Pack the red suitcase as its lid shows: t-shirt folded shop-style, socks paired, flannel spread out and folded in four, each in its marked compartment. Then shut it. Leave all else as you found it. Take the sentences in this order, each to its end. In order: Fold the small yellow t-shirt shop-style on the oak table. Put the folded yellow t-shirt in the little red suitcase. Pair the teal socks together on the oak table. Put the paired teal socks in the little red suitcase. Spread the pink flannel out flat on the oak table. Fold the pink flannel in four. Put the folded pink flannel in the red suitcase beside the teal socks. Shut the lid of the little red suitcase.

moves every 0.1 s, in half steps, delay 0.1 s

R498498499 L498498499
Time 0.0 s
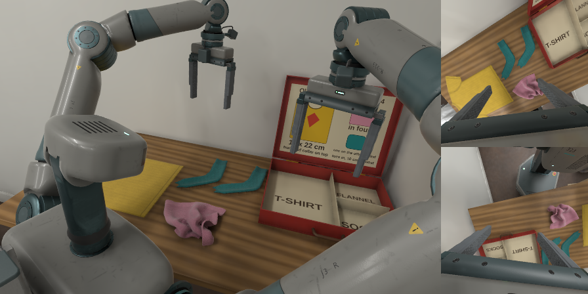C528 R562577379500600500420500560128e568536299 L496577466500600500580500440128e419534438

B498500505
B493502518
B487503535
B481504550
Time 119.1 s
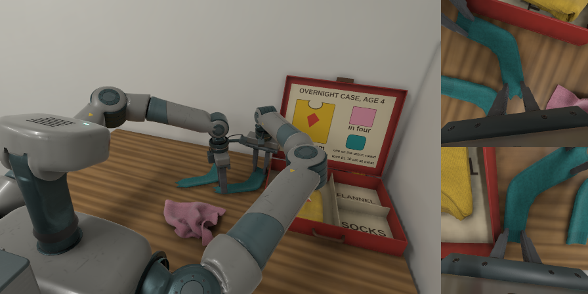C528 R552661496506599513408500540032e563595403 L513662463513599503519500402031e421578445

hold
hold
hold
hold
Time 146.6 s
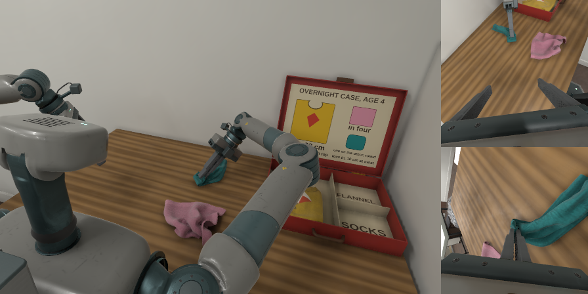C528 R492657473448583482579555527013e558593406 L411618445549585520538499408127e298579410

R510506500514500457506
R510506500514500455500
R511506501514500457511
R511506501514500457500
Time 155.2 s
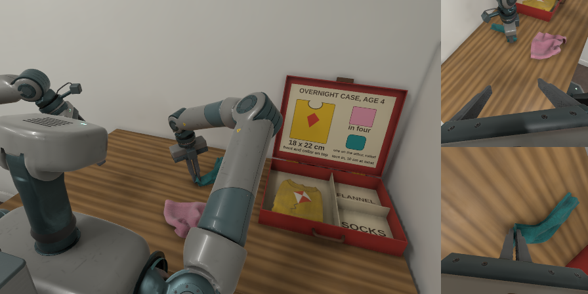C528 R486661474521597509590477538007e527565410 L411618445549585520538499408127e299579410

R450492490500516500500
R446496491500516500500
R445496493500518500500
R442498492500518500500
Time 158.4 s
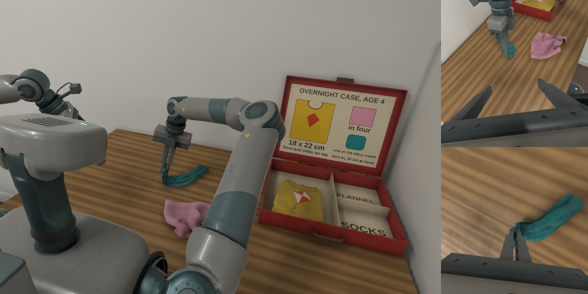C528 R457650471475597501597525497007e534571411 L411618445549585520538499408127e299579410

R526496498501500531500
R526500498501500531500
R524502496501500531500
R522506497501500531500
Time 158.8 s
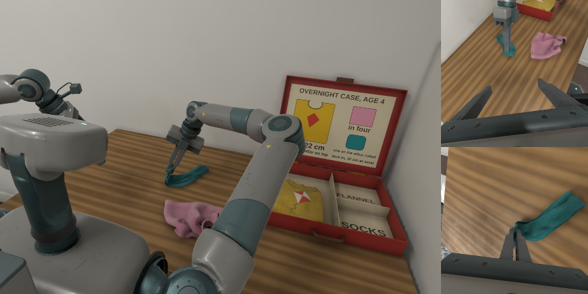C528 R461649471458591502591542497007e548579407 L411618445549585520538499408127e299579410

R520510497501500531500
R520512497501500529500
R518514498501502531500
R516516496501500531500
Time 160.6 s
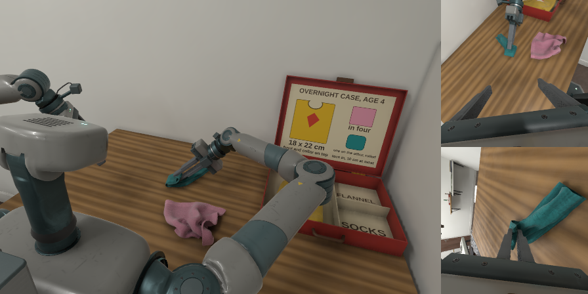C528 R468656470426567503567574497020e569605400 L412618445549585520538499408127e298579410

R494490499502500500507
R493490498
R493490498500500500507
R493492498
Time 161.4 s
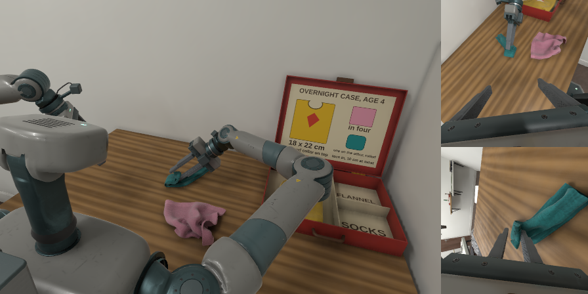C528 R466654471426567503567574497034e567603401 L411618445549585520538499408127e299579410

hold
hold
R512494497
R522492497
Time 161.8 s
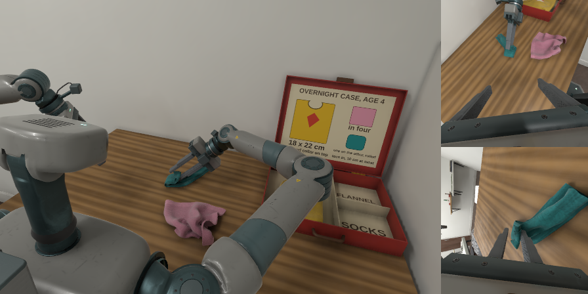C528 R466653471426567503567574497034e568602401 L411618445549585520538499408127e299579410

R530488497
R532486496501500498503
R528480497500500492500
R524474496501500485503
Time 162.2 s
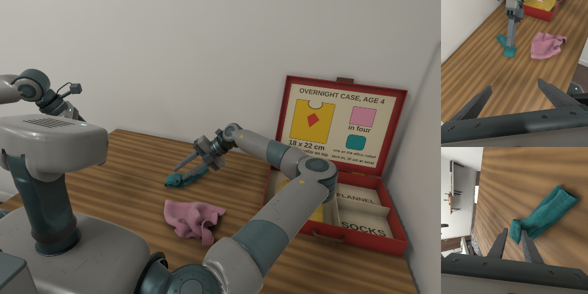C528 R471652470426567503567574497037e569602399 L412618445549585520538499408127e299579410

R520468497499500480500
R516468496498500476500
R507474496499500471500
R499482496500500467500
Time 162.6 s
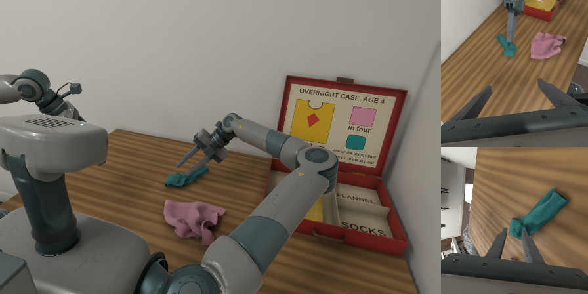C528 R474647470435576503576565497040e568594399 L412618445549585520538499408127e299579410

R491486496499500463500
R486486495499500461503
R484486494499500461500
R482488494499500461500
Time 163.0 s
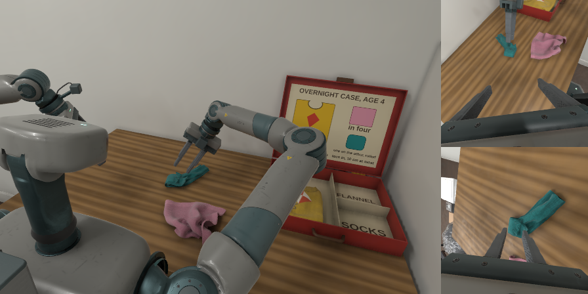C528 R472644470455589502589545496043e556579402 L411618445549585520538499408127e299579410

R482490494499500461500
R480492495499500463500e411440522
R481494497499500463500
R480494495499500463503
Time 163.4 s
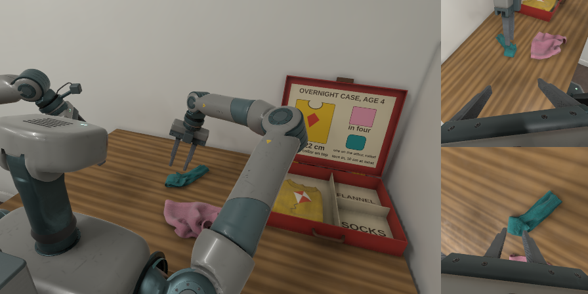C528 R468643469477597501597523496043e541568405 L411618445549585520538499408127e299579410

R481498497499500461500
R481500497499500461500
R481504498499500461500
R481506498499500463500
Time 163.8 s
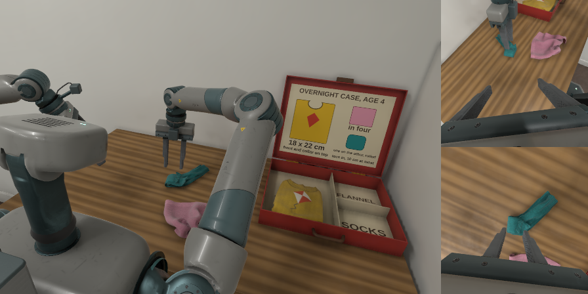C528 R465643469497600500600503496046e528563408 L411618445549585520538499408127e299579410

R483510498499500463500
R485512498499500463503
R485512498499500461500
R485512498499500461500
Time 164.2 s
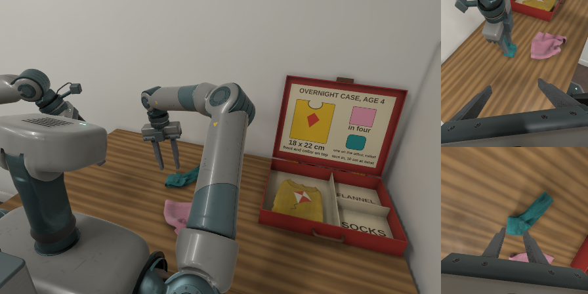C528 R462645469519598499598481496049e511561411 L411618445549585520538499408127e299579410

R487512499499500461500
R492510500500500465500
R496506499500500475500e441524512
hold
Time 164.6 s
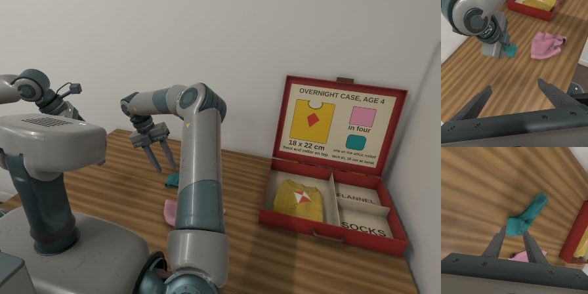C528 R459647469541591498591459496049e493563413 L411618445549585520538499408127e299579410

hold
hold
hold
R508504498500500508509
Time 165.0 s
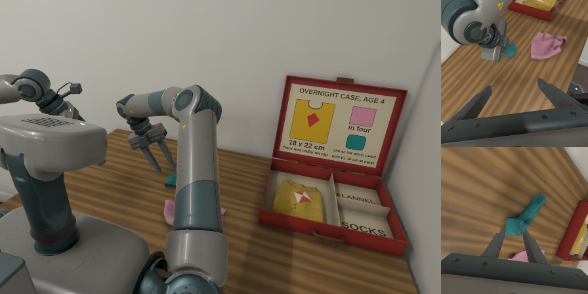C528 R459647469544590498590456496049e490564414 L412618445549585520538499408127e299579410

R514510499500500516518
R522514499502500524500
R522514499502500526508
R520514497502500526500
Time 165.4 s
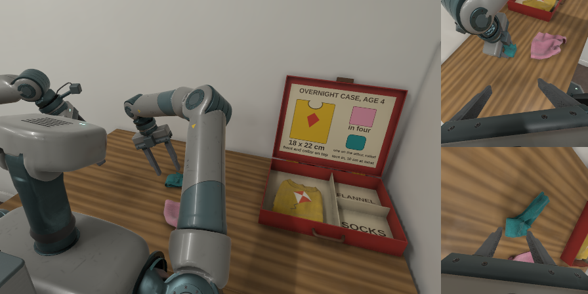C528 R462649469535594498594465496075e497564414 L411618445549585520538499408127e299579410

R520514497500500527509
R520514499500500525500
R520512499502500524500
R514508499502500516500
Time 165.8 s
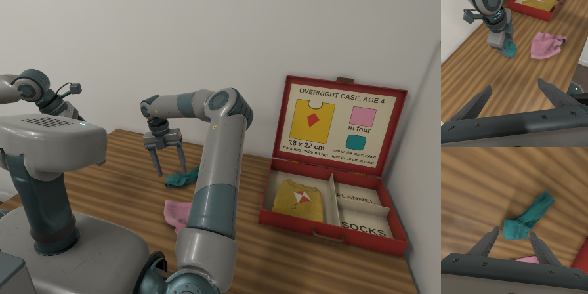C528 R465652470519598499598481496084e513565413 L411618445549585520538499408127e299579410

hold
hold
hold
R505504497500500502506
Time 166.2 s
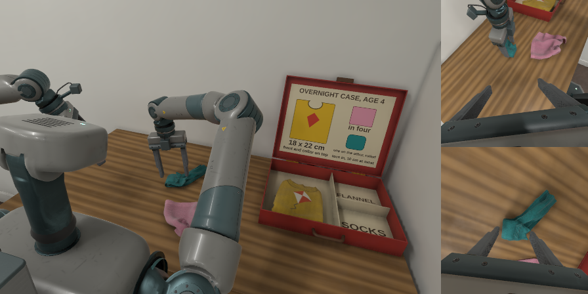C528 R466653470515599500599485496084e516565413 L411618445549585520538499408127e299579410

R509510494499500502512
R513514493
R511516493500500502500
R507522494
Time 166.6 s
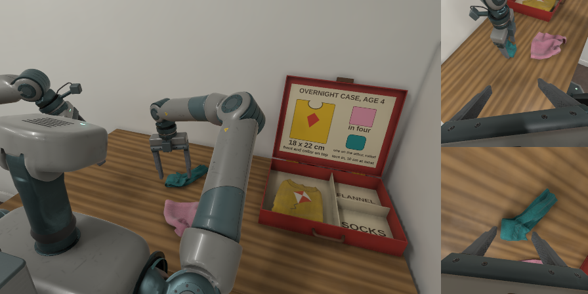C528 R468655469514599499599486496096e518566413 L412618445549585520538499408127e299579410

R505528497
R503526497
R501518498500500500493
R497508497
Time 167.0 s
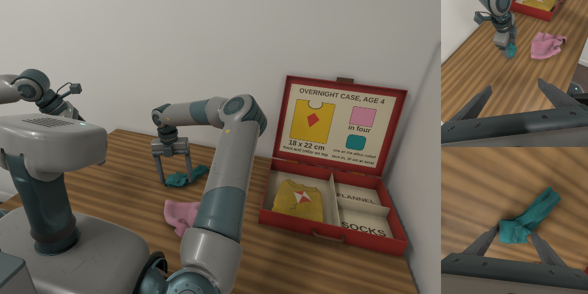C528 R468660469514599500599486496094e519568414 L411618445549585520538499408127e299579410

R493502498500500498493
R491500498
R492498500499500496493
R493498498
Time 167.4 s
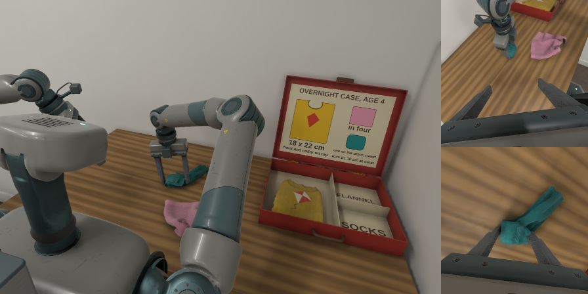C528 R467661469515599499599485496075e517569415 L411618445549585520538499408127e299579410

R493498498501500496493
R491498498501500496500
R491498498501500494493
R492498500
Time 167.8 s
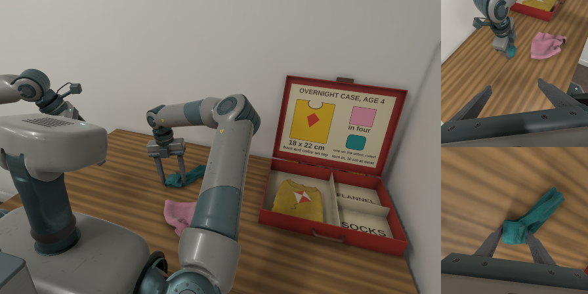C528 R465661469518598499598482496061e514569415 L411618445549585520538499408127e299579410

R493498498501500494493
R493498498501500494500
R493498498501500494493
R491498498500500492500
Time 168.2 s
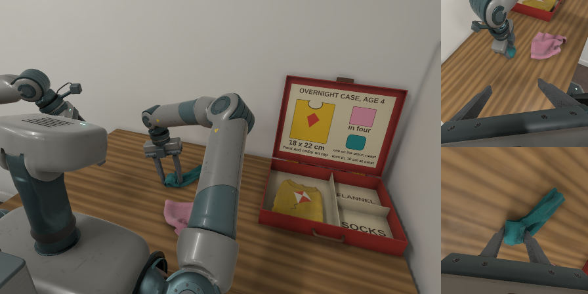C528 R464660469521598499598479496048e512568416 L411618445549585520538499408127e299579410

R494498499500500492500
R496498499
hold
hold
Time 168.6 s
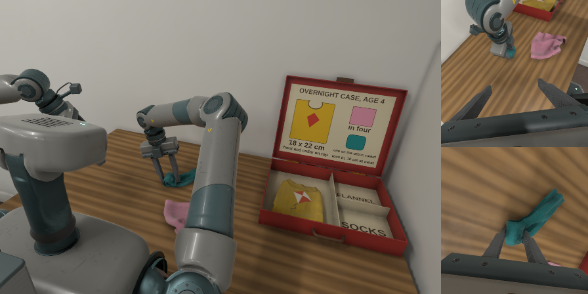C528 R463660469525597499597475496047e507568416 L411618445549585520538499408127e299579410

hold
R500500498499500496493
R497500497499500494486
R495500497500500490500
R496498499500500490494
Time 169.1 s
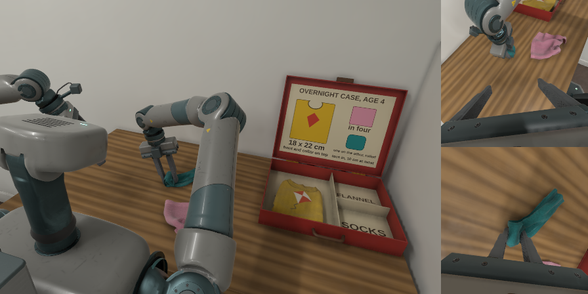C528 R462661469527596498596473496033e505569417 L411618445549585520538499408127e299579410

R496498499500500490500
R498498499500500490490
R497498497501500489490
R495498497501500487491
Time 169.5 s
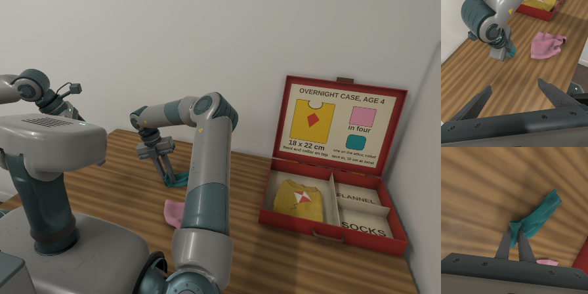C528 R462661469533595498594467496018e500569417 L411618445549585520538499408127e299579410

R498498499501500487491
R496500499500500490495
R500500498501500494495
R500500498499500496495
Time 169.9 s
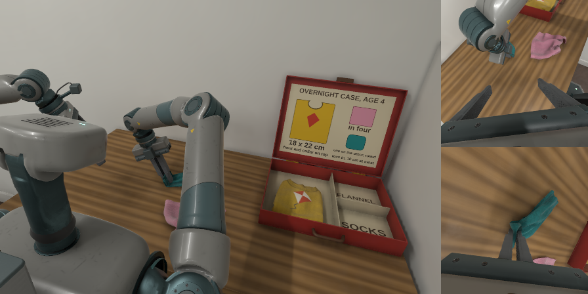C528 R461661469540592498592460496009e494570417 L411618445549585520538499408127e299579410

R501500498500500498495
hold
hold
R504492499500494510500
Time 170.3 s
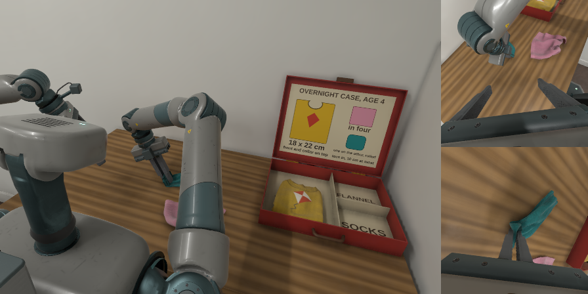C528 R461661469541591498591459496009e493570418 L411618445549585520538499408127e299579410

R508486498500488518500
R512480499500484527500
R514478499498482527500
R512476499498482527500
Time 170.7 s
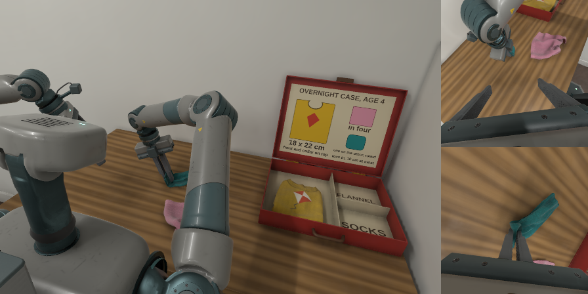C528 R462658469529596501596471504009e504568416 L412618445549585520538499408127e299579410

R510478500498482527500
R510482500496482528500
R513486501494482526500
R515490502494480524500
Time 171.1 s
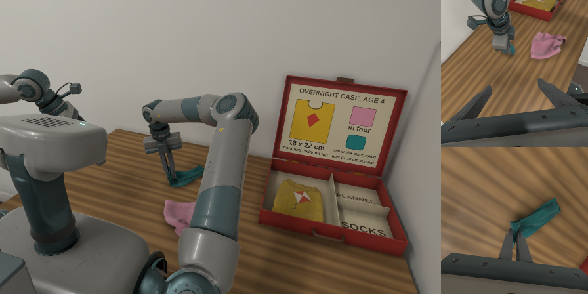C528 R464655470515599502598485514009e514567414 L411618445549585520538499408127e299579410

R516490504494480524500
R516488504494480524500
R513488503494480526500
R513490503492480527500
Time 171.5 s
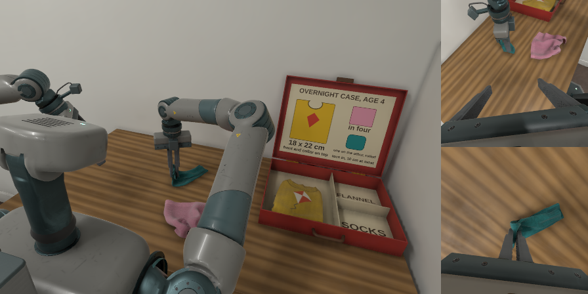C528 R466654471501600498597500526009e526571414 L411618445549585520538499408127e299579410

R513490503492480527500
R516490504494480524500
R513490503494478524500
R514494505492478525500
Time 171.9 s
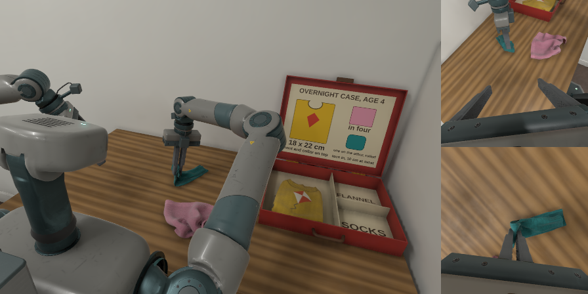C528 R469652472484599493591517538009e536579413 L411618445549585520538499408127e299579410

R512498505488480526500
R512500507486480526500
R510500506485480524500
R512500505485480524500
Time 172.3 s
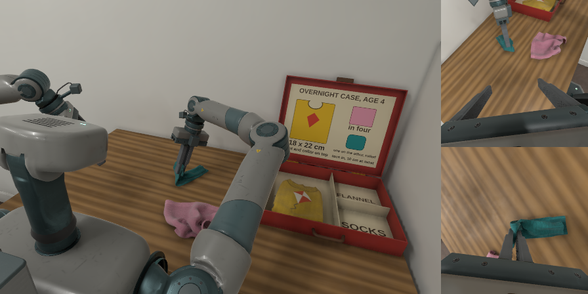C528 R470652473472595484583532546009e539586415 L411618445549585520538499408127e299579410

R512500505485480524500
R512500505485480524500
R510502506483480525500
R508504508483484525500
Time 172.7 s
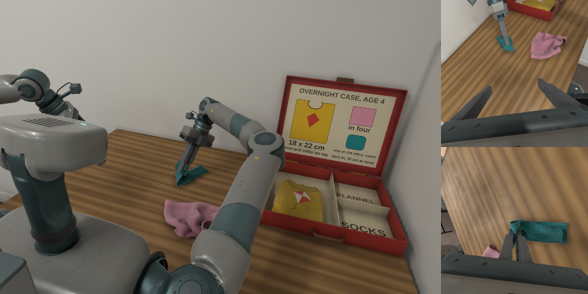C528 R472652475462588471571548552009e538594418 L411618445549585520538499408127e299579410

R508508508483486523500
R508510508483488523500
R508510506482488521500
hold
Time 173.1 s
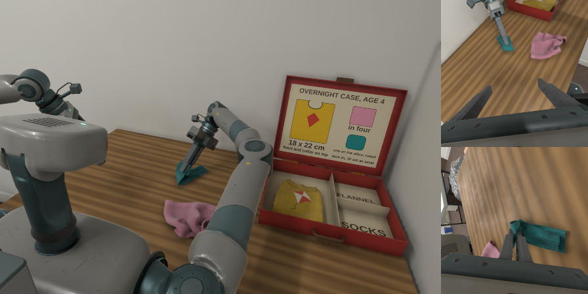C528 R474654476453578459559562552009e532603422 L411618445549585520538499408127e299579410

R502502500494496508500
hold
hold
hold
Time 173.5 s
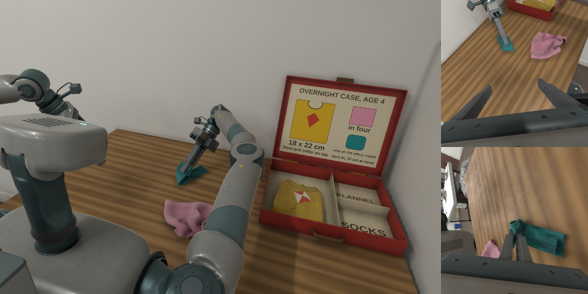C528 R474655477450574454554567550009e527607425 L411618445549585520538499408127e299579410

R501498496
hold
hold
R498500492
R493500489500500500510
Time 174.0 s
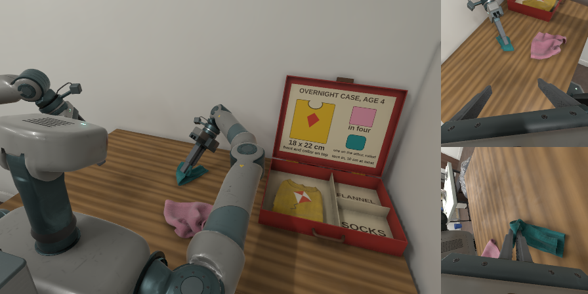C528 R474655477450574454554567550009e527607424 L411618445549585520538499408127e299579410

R491498488500500500508
R493494489500500500511
R494492491
R494490491500500500509
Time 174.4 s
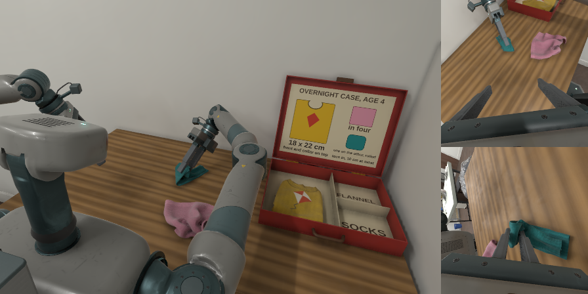C528 R472654475451574454555567550026e529607424 L411618445549585520538499408127e299579410

R494490491
R496490491500500500508
R496490491
R496490491502500500508
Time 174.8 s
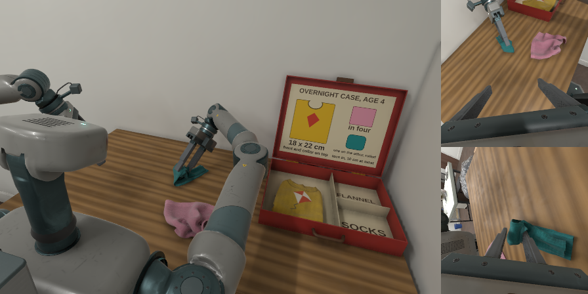C528 R471653474451574454555567550042e529606424 L411618445549585520538499408127e299579410

R494490491
R496492491
R496494493
hold
